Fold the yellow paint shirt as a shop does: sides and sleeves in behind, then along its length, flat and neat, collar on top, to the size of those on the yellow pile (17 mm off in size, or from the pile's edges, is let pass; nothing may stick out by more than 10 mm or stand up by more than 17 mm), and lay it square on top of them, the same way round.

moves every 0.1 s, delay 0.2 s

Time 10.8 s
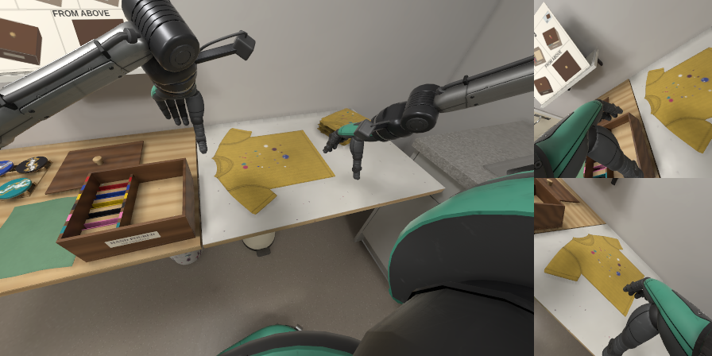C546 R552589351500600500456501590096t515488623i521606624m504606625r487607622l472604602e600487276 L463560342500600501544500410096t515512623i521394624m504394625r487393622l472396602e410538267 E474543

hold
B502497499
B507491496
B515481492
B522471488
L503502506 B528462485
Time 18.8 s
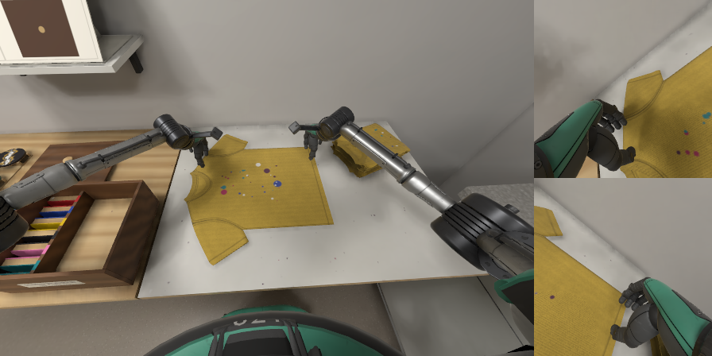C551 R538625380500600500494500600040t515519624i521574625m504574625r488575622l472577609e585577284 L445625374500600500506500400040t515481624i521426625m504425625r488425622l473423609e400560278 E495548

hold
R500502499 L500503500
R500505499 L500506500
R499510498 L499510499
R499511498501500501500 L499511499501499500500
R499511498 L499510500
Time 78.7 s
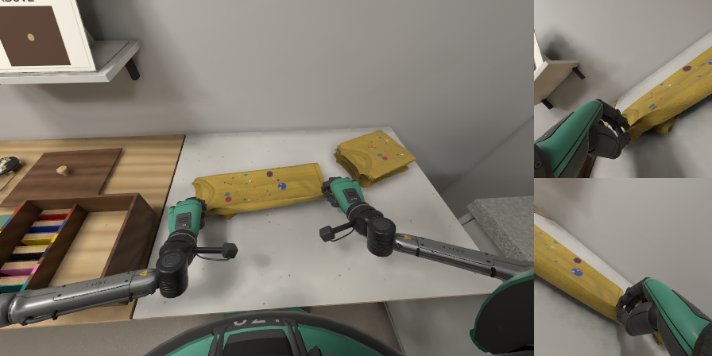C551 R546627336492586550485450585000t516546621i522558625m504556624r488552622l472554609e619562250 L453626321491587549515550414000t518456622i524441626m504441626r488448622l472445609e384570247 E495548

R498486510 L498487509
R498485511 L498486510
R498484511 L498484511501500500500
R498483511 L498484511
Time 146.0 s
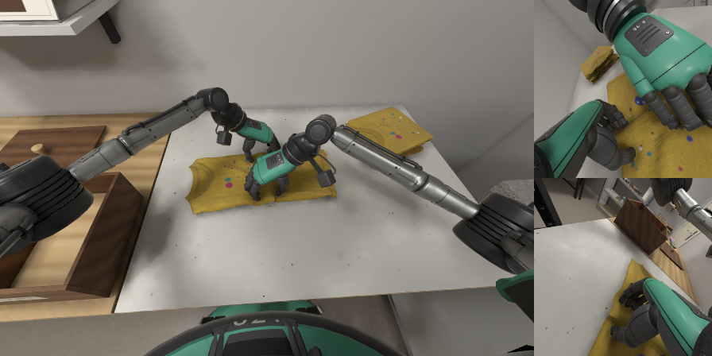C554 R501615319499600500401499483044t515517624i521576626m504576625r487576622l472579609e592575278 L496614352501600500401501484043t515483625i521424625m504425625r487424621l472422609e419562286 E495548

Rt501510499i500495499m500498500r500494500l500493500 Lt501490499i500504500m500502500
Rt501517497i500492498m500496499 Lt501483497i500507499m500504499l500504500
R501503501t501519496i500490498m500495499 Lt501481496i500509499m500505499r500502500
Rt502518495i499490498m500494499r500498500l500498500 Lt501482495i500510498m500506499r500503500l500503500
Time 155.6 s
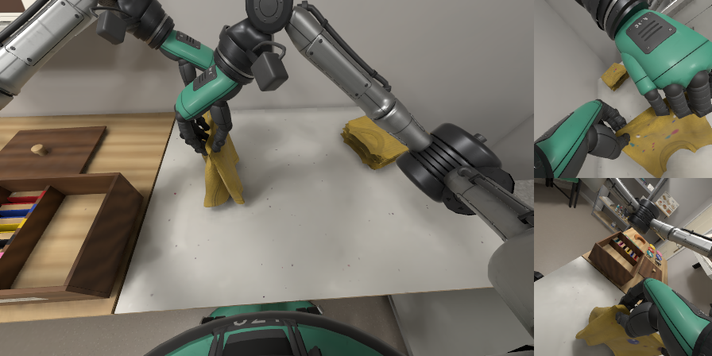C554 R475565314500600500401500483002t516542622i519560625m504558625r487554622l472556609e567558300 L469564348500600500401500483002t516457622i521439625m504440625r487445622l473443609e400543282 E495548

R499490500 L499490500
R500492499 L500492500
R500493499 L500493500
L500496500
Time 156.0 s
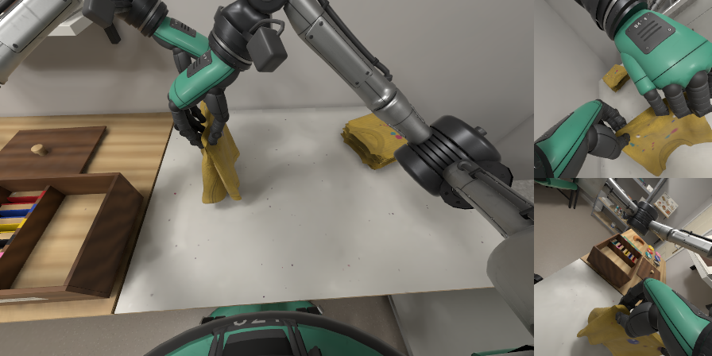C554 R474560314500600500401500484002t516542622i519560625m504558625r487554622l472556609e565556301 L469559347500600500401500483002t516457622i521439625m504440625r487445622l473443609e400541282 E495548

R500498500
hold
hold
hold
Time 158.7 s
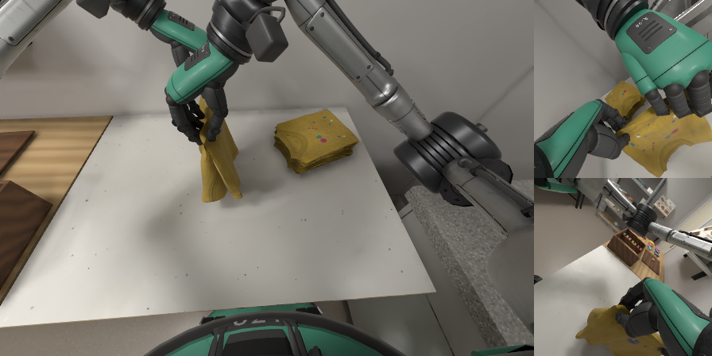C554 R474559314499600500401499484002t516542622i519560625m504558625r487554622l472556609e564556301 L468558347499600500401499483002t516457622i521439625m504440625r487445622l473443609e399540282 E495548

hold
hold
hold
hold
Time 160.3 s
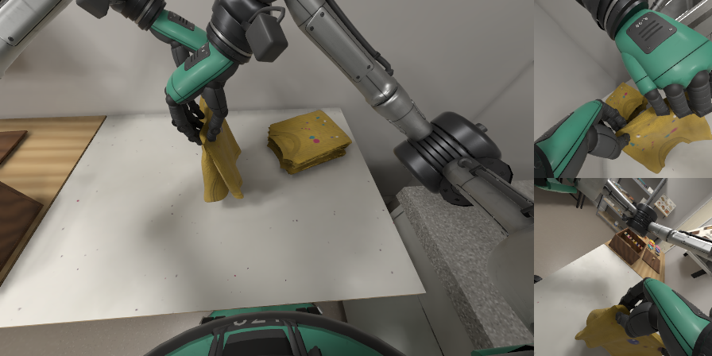C554 R474559314500600500401500483002t516542622i519560625m504558625r487554622l472556609e565556301 L469558347500600500401500483002t516457622i521439625m504440625r487445622l473443609e400540282 E495548

hold
hold
hold
hold
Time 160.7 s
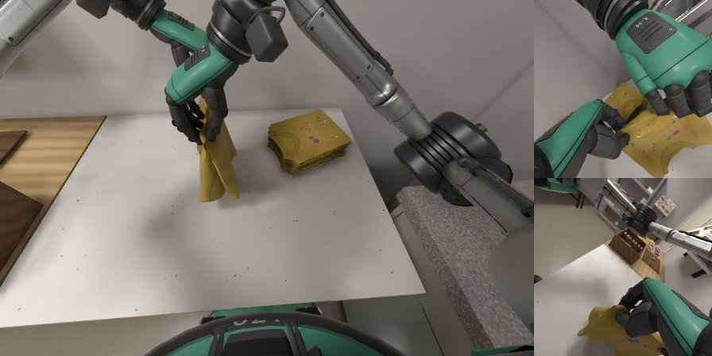C554 R474559314500600500401500483002t516542622i519560625m504558625r487554622l472556609e565556301 L469558347500600500401500483002t516457622i521439625m504440625r487445622l473443609e400540282 E495548

hold
hold
hold
hold
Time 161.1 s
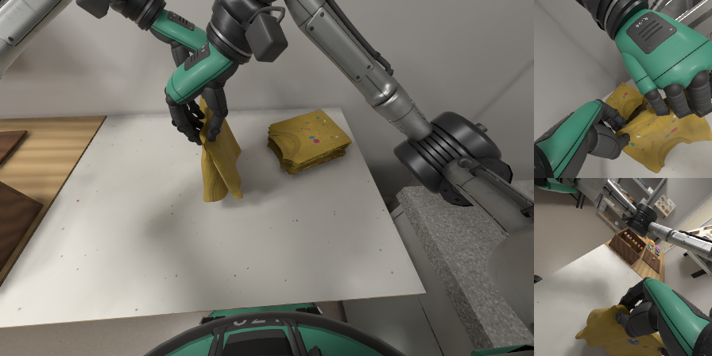C554 R474559314500600500401500483002t516542622i519560625m504558625r487554622l472556609e565556301 L469558347500600500401500483002t516457622i521439625m504440625r487445622l473443609e400540282 E495548

hold
hold
hold
hold
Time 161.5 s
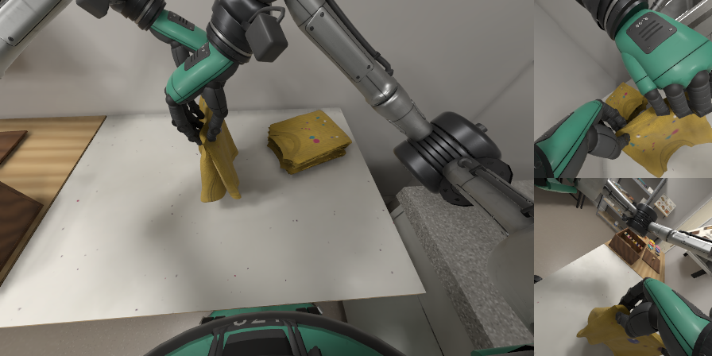C554 R474559314500600500401500483002t516542622i519560625m504558625r487554622l472556609e565556301 L469558347500600500401500483002t516457622i521439625m504440625r487445622l473443609e400540282 E495548

hold
hold
hold
hold
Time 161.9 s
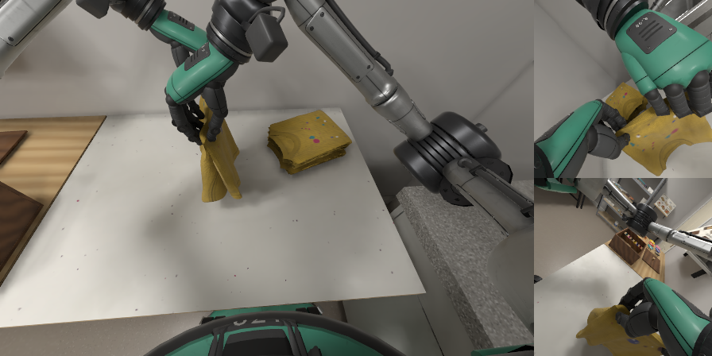C554 R474559314500600500401500483002t516542622i519560625m504558625r487554622l472556609e565556301 L469558347500600500401500483002t516457622i521439625m504440625r487445622l473443609e400540282 E495548

hold
hold
hold
hold
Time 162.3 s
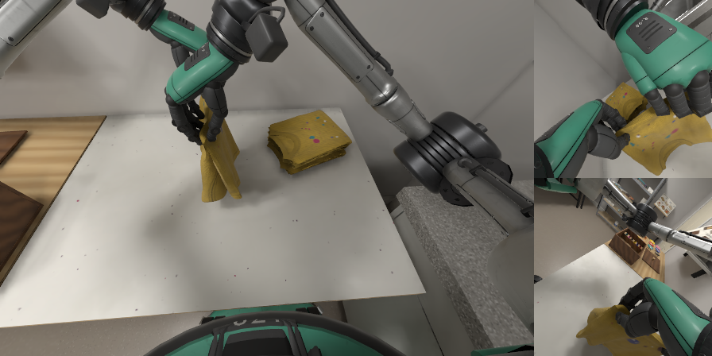C554 R474559314500600500401500483002t516542622i519560625m504558625r487554622l472556609e565556301 L469558347500600500401500483002t516457622i521439625m504440625r487445622l473443609e400540282 E495548

hold
R500499500 L500499500
Re498502503 Le500503502
R500498499e497505505 L500498499e500506503
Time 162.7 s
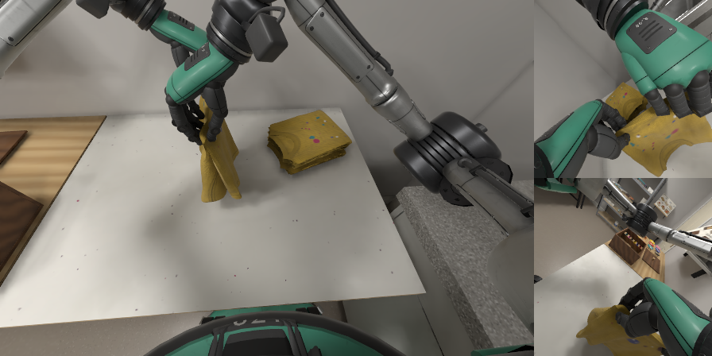C554 R474559314500600500401500484002t516542622i519560625m504558625r487554622l472556609e565556301 L469558347500600500401500483002t516457622i521439625m504440625r487445622l473443609e400540282 E495548

Re496508507 Le500509505
Re496507508 Le500508505
Re495509509 Le500510506
Re494509510 L500498500e500511507
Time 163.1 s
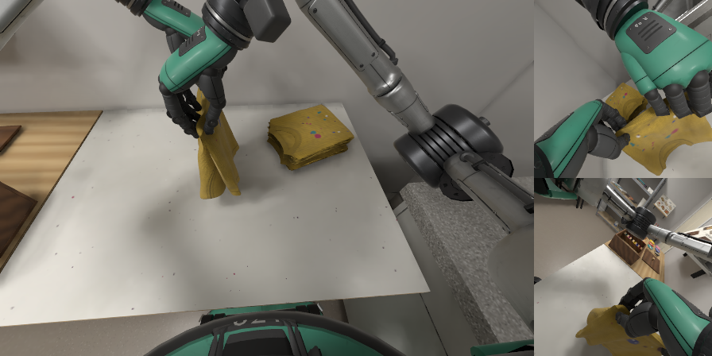C555 R475554312500600500401500484002t516542622i519560625m504558625r487554622l472556609e564553301 L469553345500600500401500483002t516457622i521439625m504440625r487445622l473443609e400538282 E495548

Re493511511 Le501513509
Re492511512 Le501514509
Re492511512 Le501515510
Re492510512 L500498500e501514510
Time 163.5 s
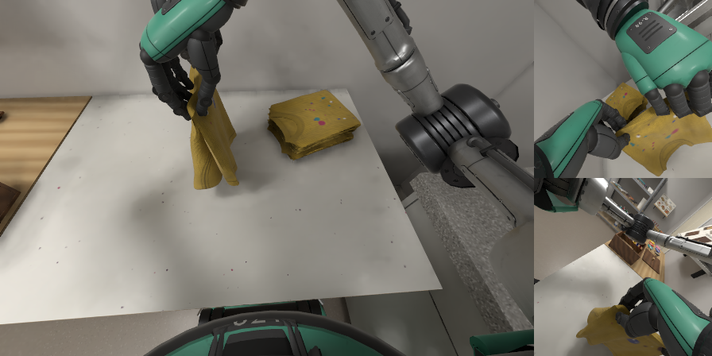C557 R475544308500600500401500484002t516542622i519560625m504558625r487554622l472556609e562548302 L469543341500600500401500483002t516457622i521439625m504440625r487445622l473443609e400534282 E495548

R500498499e491510512 Le502514511
Re491511512 Le502514511
Re491511512 Le502515511
Re491510512 Le503515511
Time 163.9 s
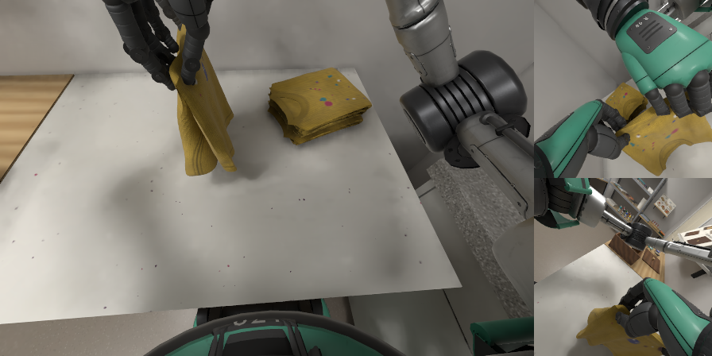C560 R475533303500600500401500484002t516542622i519560625m504558625r487554622l472556609e559541302 L470531337500600500401500484002t516457622i521439625m504440625r487445622l473443609e401528281 E495548

R500499499e491509511 L500500501e503514511
R500500499e492508510 Le503512510
Re493507508 Le502510508
Re494506506 Le502508507
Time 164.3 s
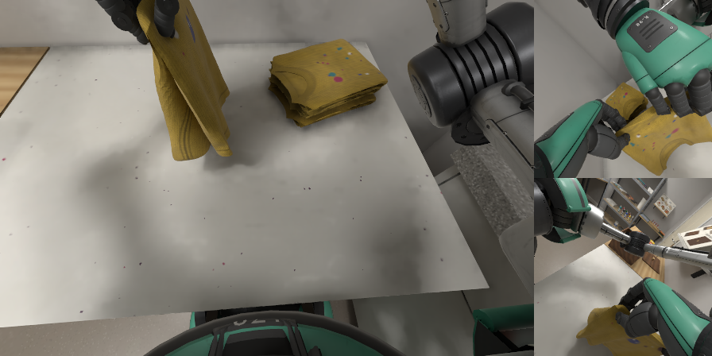C563 R476521298500600500401500484002t516542622i519560625m504558625r487554622l472556609e556534301 L470520332500600500401500484002t516457622i521439625m504440625r487445622l473443609e403523280 E495548

R500500499e495505505 L500500500e502507505
Re497504504 Le501506504
R500501500
hold
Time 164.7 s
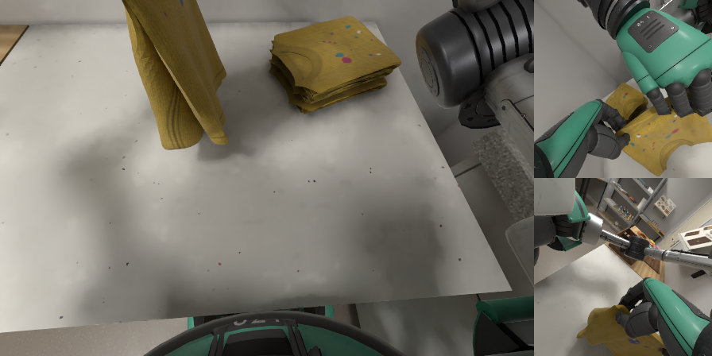C565 R476515295500600500401500484002t516542622i519560625m504558625r487554622l472556609e554529300 L470514328500600500401500484002t516457622i521439625m504440625r487445622l473443609e404519280 E495548

hold
hold
hold
hold
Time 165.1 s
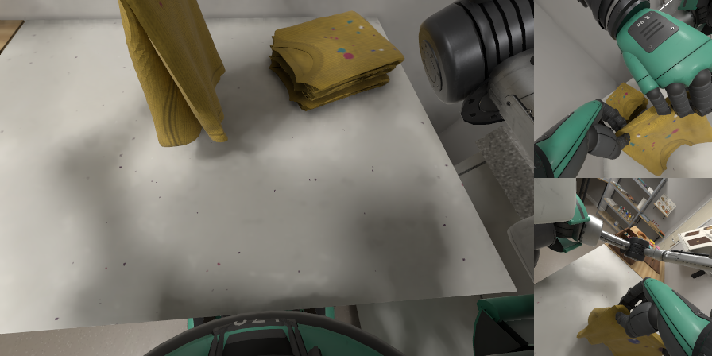C565 R476515295500600500401500484002t516542622i519560625m504558625r487554622l472556609e554529300 L470513329500600500401500484002t516457622i521439625m504440625r487445622l473443609e404519280 E495548

hold
hold
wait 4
R499500499 L498500499500499500500 B500500498
R497500498500499500500 L495500498 B500500495
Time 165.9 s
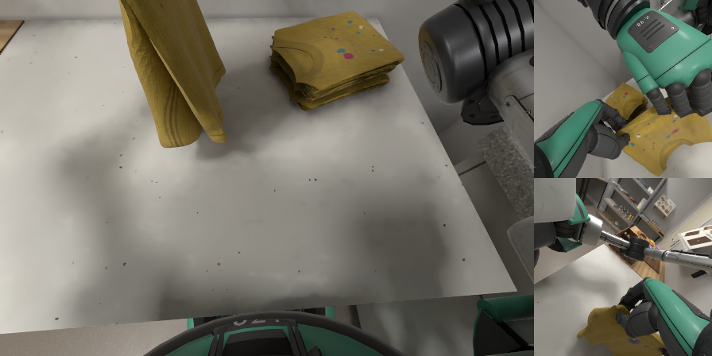C565 R476515295500600500401500484002t516542622i519560625m504558625r487554622l472556609e554529300 L470514329500600500401500484002t516457622i521439625m504440625r487445622l473443609e404519280 E495548

R494500498500498500500 L493500498500498500500 B500500492
R493499497500497500500 L490500497500498500500 B500500489
R491499497500497500500 L488500497500497500500 B500500487
R489500496500497500500 L486500496500497501500 B500500484
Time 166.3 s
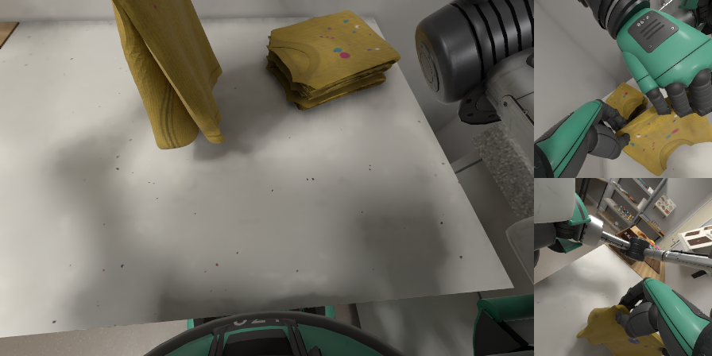C565 R474515294500600500402500482002t516542622i519560625m504558625r487554622l472556609e552529300 L468514328500600500402500481002t516457622i521439625m504440625r487445622l473443609e402520278 E495548

R488500496500497500500 L484500495500496501500 B500500482
R487500495500496500500 L482500494500496500500 B500500480
R486500495500496500500 L481500494500496500500 B500500479
R485500494500495500500 L480500493500496500500 B500500477
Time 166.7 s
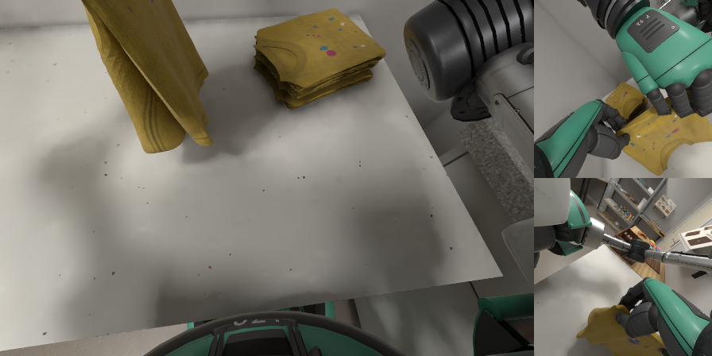C565 R469515293500600500403500477002t516542622i519560625m504558625r487554622l472556609e548528300 L461514326500600500403500476002t516457622i521439625m504440625r487445622l473443609e397521275 E495548

R485500494500495500500 L479499492500495500500 B500500476
R485500493500495500500 L479499491500495500500 B500500475
R485500492500496500500 L479500491500495500500 B500500475
R485499492500496500500 L480500491500495501500 B500500476
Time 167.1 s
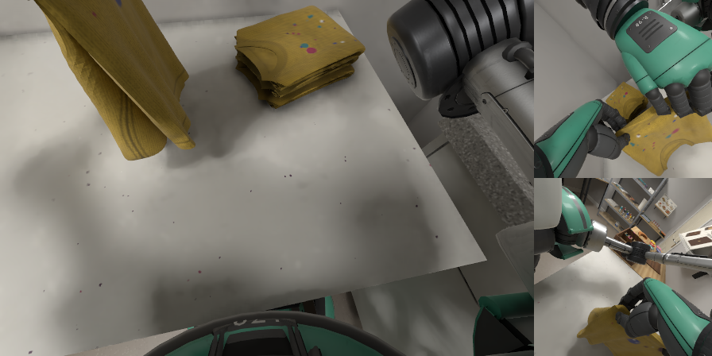C565 R462515290500600499405500469002t516542622i519560625m504558625r487554622l472556609e542526300 L452514323500600500405500469002t516457622i521439625m504440625r487445622l473443609e391522269 E495548

R485499493500495501500 L480500491499495501500 B500500477
R486499493500495501500 L481499491499495500500 B500500478
R487500493501496500500 L482499492500496500500 B500500479
R489500493501497500500 L485500492500497500500 B500500480
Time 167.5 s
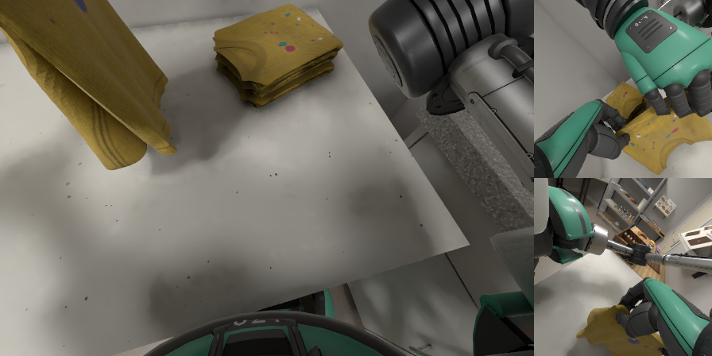C565 R457515288500600499407499463002t516542622i519560625m504558625r487554622l472556609e537525298 L444514319500600500407500463002t516457622i521439625m504440625r487445622l473443609e387523264 E495548

R490500493500497500500 L487500492500497500500 B500500482
R492500495500497500500 L488499494500497500500e492498488 B500500485
R493500496500497500500 L490499495500497500500 B500500488
R494499496500498500500 L492500496 B500500490
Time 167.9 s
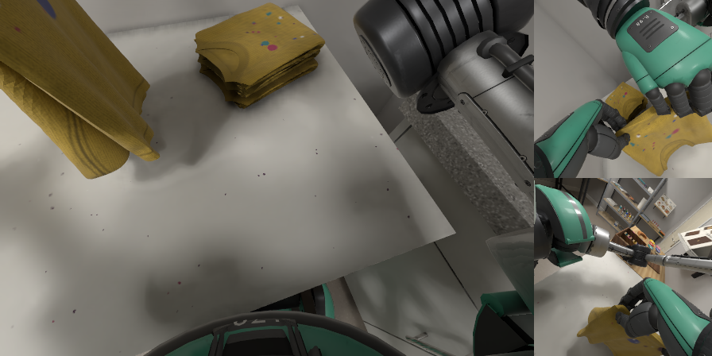C565 R453515285500600500409500459002t516542622i519560625m504558625r487554622l472556609e533524297 L438514316500600500409500459002t516457622i521439625m504440625r487445622l473443609e383524259 E495548

R496499497 L495500496500499500500 B500500493
L497499498
hold
hold
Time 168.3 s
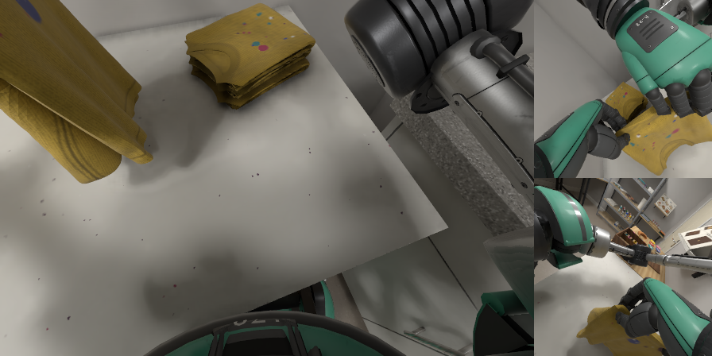C565 R451515285500600500409500458002t516542622i519560625m504558625r487554622l472556609e532524297 L436514315500600500410500457002t516457622i521439625m504440625r487445622l473443609e381524257 E495548

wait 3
E500493
E503471
E507440
E510414
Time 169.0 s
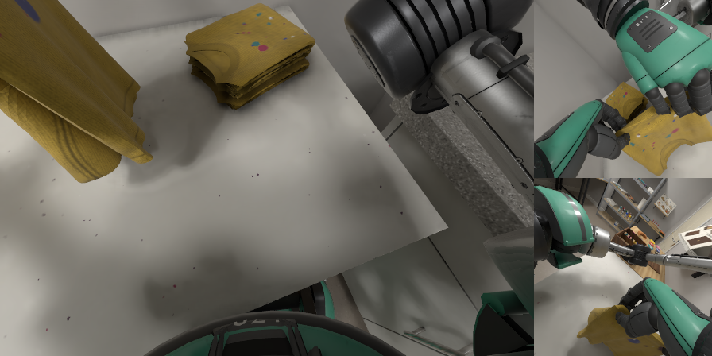C563 R451515284500600500409500458002t516542622i519560625m504558625r487554622l472556609e532524296 L436514315500600500409500458002t516457622i521439625m504440625r487445622l473443609e381524257 E495546

E511406
E509423
hold
hold
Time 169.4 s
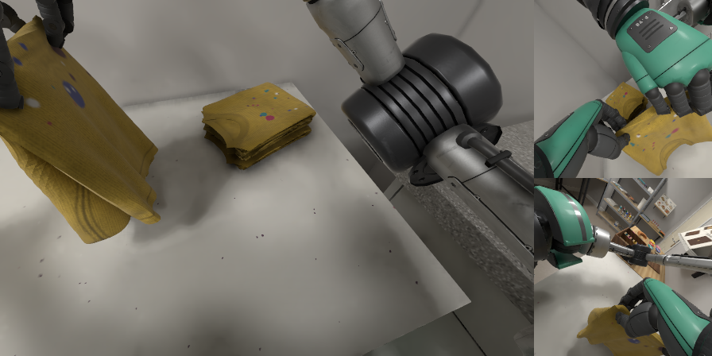C546 R453521281500600500408500461002t516542622i519560625m504558625r487554622l472556609e534530291 L439520312500600500408500461002t516457622i521439625m504440625r487445622l473443609e383530256 E497529

hold
hold
hold
hold
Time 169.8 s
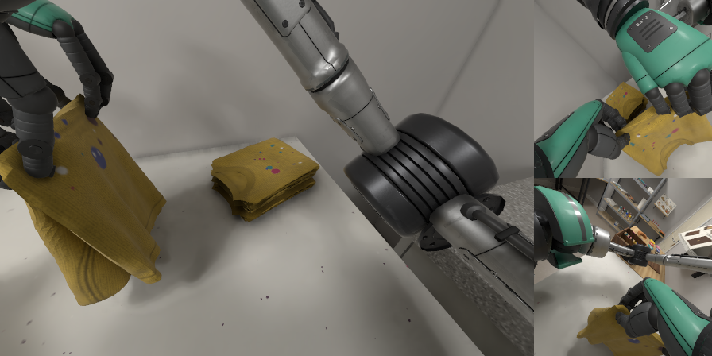C539 R454524281500600500407500462002t516542622i519560625m504558625r487554622l472556609e535532289 L440523312500600500408500462002t516457622i521439625m504440625r487445622l473443609e383533256 E498522

hold
R501500502500499500500 L500500501500499500500
R502501504500497500500e505496501 L500501502500498500500
R503501505500496500500e508493502 L500502504500497500500
R504501506501496500500e508493502 L500502504500496500500
R505502507500497500500e507498501 L501502505500495500500
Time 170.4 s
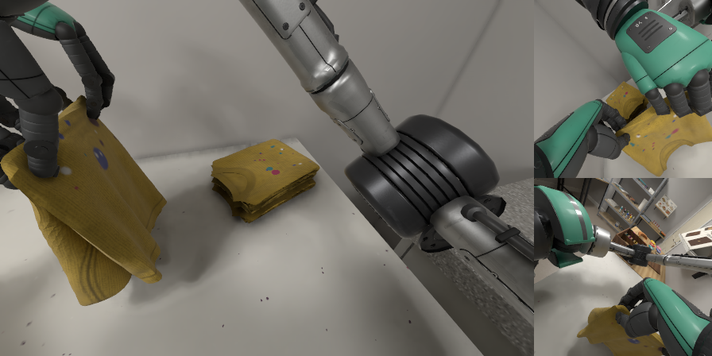C539 R454524282500600500409500460002t516542622i519560625m504558625r487554622l472556609e537531289 L440523313500600500408500460002t516457622i521439625m504440625r487445622l473443609e383533256 E498522

R505502508500496500500e506497501 L501501506500495501500
R506502508500495500500e507496501 L501502506500495501500
R506503510500495500500e507496501 L502503507500495500500
R506502510500495500500e506496501 L503502508501495500500
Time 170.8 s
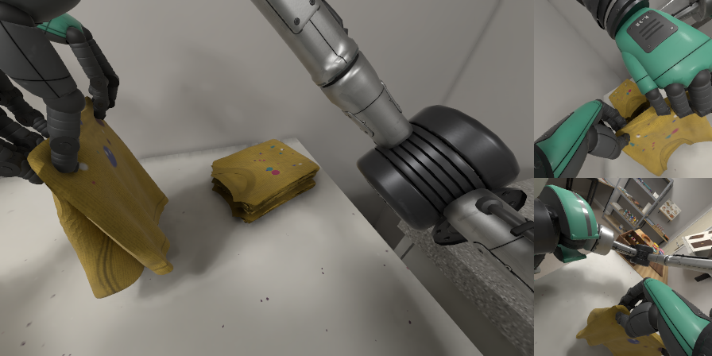C539 R456525285500600500411500454002t516542622i519560625m504558625r487554622l472556609e540530290 L441524315500600500411500454002t516457622i521439625m504440625r487445622l473443609e383533257 E498522

R507502510500495500500e506496501 L503502507501495500500
R508502511500495500500e507497501 L503503508500495500500
R509501511501495500500e508496500 L504502509500495500500
R509503511500495500500m501492496e509494501 L505503509500495500500
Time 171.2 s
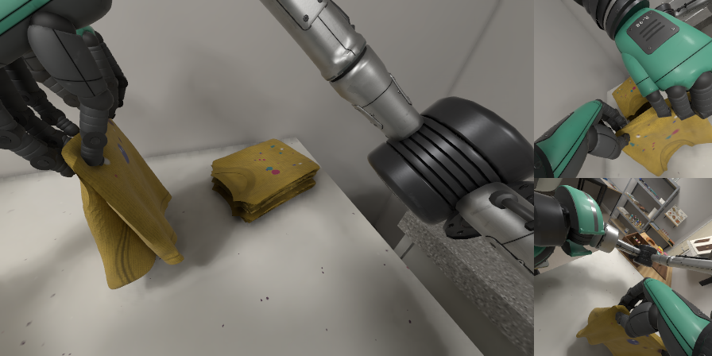C539 R459526290500600500415500447002t516542622i519560625m504558625r487554622l472556609e542528290 L442525318500600500415500447002t516457622i521439625m504440625r487445622l473443609e384533257 E498522

R510502512500495500500e512492500 L506502509501495500500
R510502513500496500500e511490500 L507503510500495500500
R511501513501496500500e510489500 L507501510500496500500
R511503512500497499500e512490499 L507502510500497500500
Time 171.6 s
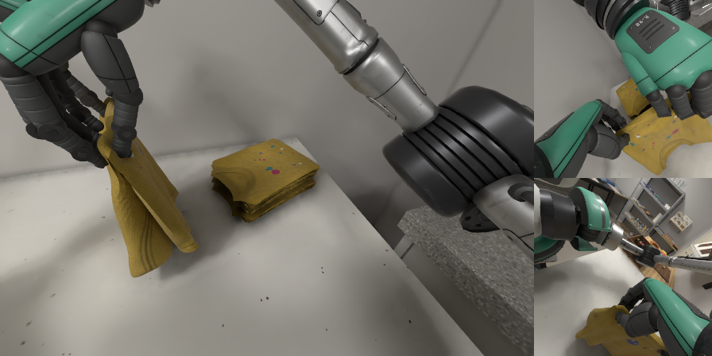C539 R463527295500600500419500442002t516542622i519560625m504558625r487554622l472556609e546525290 L444527323500600500419500442002t515457622i521439625m504440625r487445622l473443609e385533259 E498522

R512502512500497500500e510491500 L508502510501497500500
R512500512e509494500 L509501511
R513501512500499500500e509499500 L509502510500498500500
R513501512500499500500e508496500 L510501510
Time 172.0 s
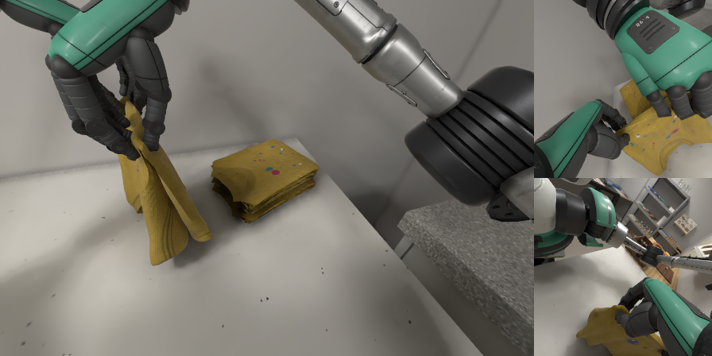C539 R467528299500600500421500438002t517542622i519560625m504558625r487554622l472556609e551522290 L447527326500600500421500439002t515457622i521439625m504440625r487445622l473443609e388533262 E498522

R514501512e512493499 L511501510
R515501512501500501500e512496500 L512501511
R515500511e511500500 L514500511
R515500510501500502500e512503500 L515499512
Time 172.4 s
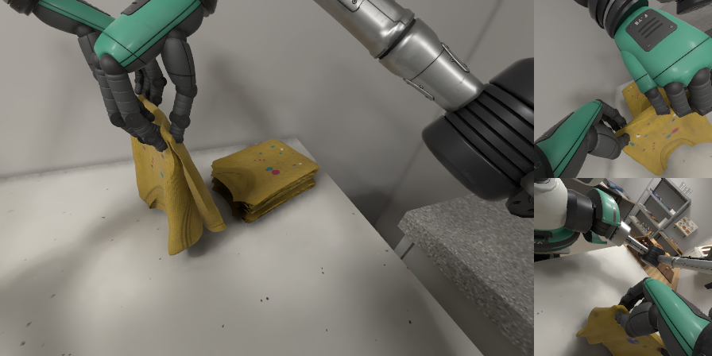C539 R473529304500600500422500437002t517542622i519560625m504558625r487554622l472556609e555520290 L451528331500600500422500438002t515457622i521439625m504440625r487445622l473443609e391532266 E498522

R515500510501500502500 L515500511
R515500511501500503500 L515501511
R515501511501500503500 L514501511
R514501510 L513501510
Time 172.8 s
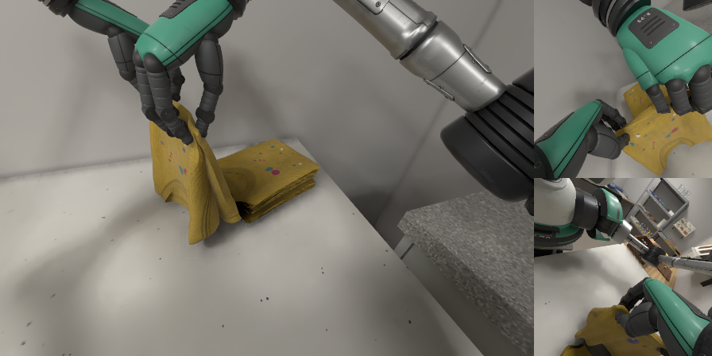C539 R478529309497600501422498438002t517542622i519560625m504558625r487554622l472556609e560522290 L457528335500600500422500438002t515457622i521439625m504440625r487445622l473443609e396531271 E498522

R513501509500500502500 L513501509
R512501508 L512501509
R512501508500500502500 L511501509500500501500
R511501508 L511501508
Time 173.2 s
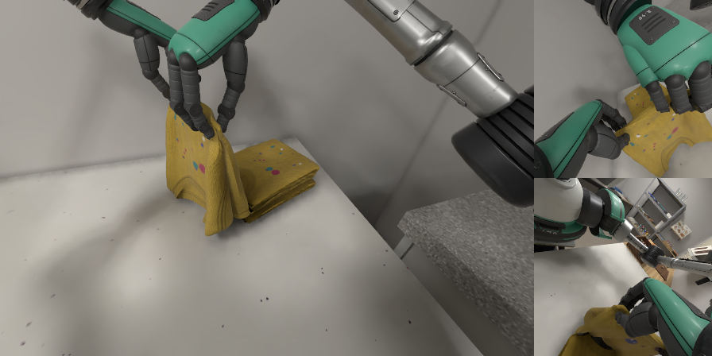C539 R485530314493600502422495437002t517542622i519560625m504558625r487554622l472556609e563524290 L463529340500600500422500438002t515457622i521439625m504440625r487445622l473443609e400530274 E498522

R510502507500500502500 L510502507
R509502507 L509502507500499501500
R509502506500500502500 L508502507500500502500
R508502506 L508502506
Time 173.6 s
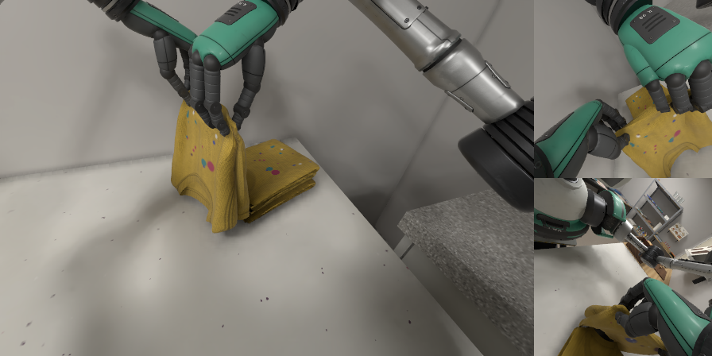C539 R488531316490600502422494437002t517542622i519560625m504558625r487554622l472556609e566525290 L467530343499600500422499438002t515457622i521439625m504440625r487445622l473443609e404530277 E498522

R507502505500500501500 L507502505500500501500
R506501504500500501500 L506501504
R505501503 L505501504500500501500
R504500502
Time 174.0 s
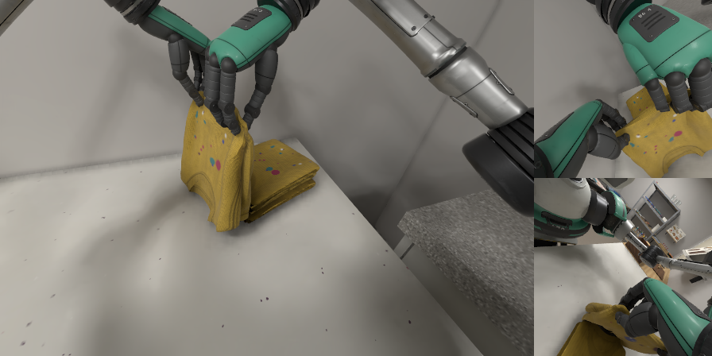C539 R491532319489599501422492437002t517542622i519560625m504558625r487554622l472556609e567527290 L470531345497600499422497438002t515457622i521439625m504440625r487445622l473443609e408529279 E498522

hold
hold
hold
hold
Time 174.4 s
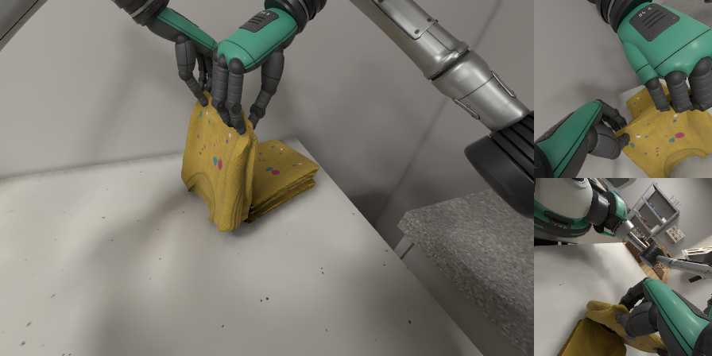C539 R492532320488599501422492437002t517542622i519560625m504558625r487554622l472556609e568527290 L471531346496600499422497438002t515457622i521439625m504440625r487445622l473443609e409529279 E498522

hold
R500499499
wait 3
R502500501500501501500 L502500501
R504500502500501502500 L503500503500499501500
R506501503 L505501504
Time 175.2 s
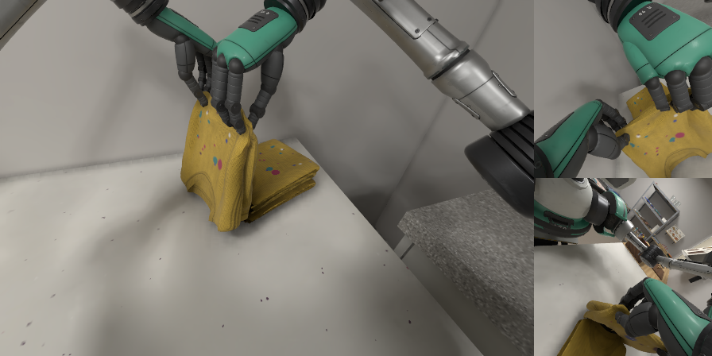C539 R492532320488599501422491438002t517542622i519560625m504558625r487554622l472556609e568527290 L471531346496600499422497438002t515457622i521439625m504440625r487445622l473443609e409529279 E498522

R506501503500500501500 L506501504501500501500
R506502504500500501500e505500499 L507502504501500501500
R507502505500500502500e506500499 L507502505500500502500
R508502506500500502500 L507502506
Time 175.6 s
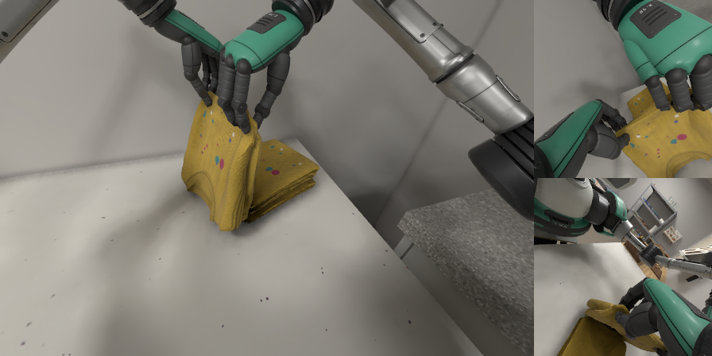C539 R495533321486599501422490438002t517542622i519560625m504558625r487554622l472556609e570528289 L473532348495600500422496437002t515457622i521439625m504440625r487445622l473443609e411528280 E498522

R509503506500500502500 L508502506
R509504506499500502500 L508504506501500501500
R509504506499500502500 L509504507501500502500
R510503506500500502500 L509504507
